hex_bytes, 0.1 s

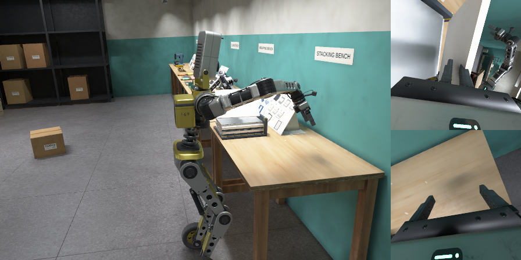R 609 479 1600, 45 89 -10, -5 -8 -100, 107. L 268 416 2160, 37 58 -73, 4 -79 -61, 16. Base. Camera 700, -1 30 95, 100 4 0

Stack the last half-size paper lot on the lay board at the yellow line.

80080080080080080006A7E571C81C7E683B7D0FF3800800800
